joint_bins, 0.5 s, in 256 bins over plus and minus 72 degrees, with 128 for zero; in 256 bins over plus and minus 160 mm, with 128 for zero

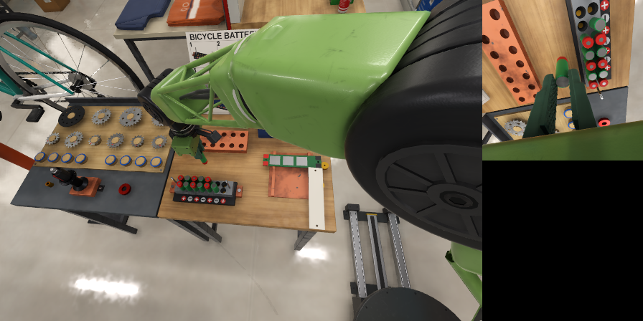R joints -8 44 80 0 56 -31, 971 129 153, 1 -1 -100, -64 77 -1, 17. Torso joints 560. Camera 595 225 727, 41 -25 -88, -69 -71 -12

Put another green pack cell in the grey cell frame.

126 125 146 128 113 130 25 128
